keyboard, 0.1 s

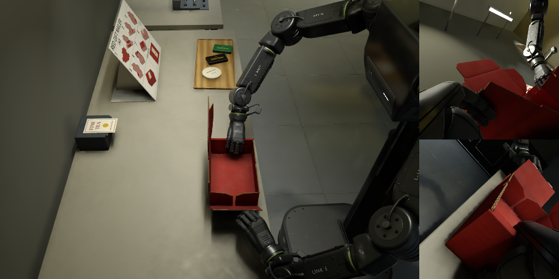R 109 977 887, -9 99 -6, -2 -6 -100, 3, tips 12 32 103, 17 47 104, 4 48 104, -10 49 102, -23 50 92. L 121 910 547, -38 61 69, 30 79 -53, 31, tips 13 -17 104, 17 -61 105, 3 -61 105, -11 -61 103, -23 -62 92. Base. Camera 991, 1 72 70, 100 -1 0

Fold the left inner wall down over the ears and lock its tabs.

R> x3 L> r8 w14 e1 x5 thumb -1 9 2 index 0 -4 1 middle 0 -1 1
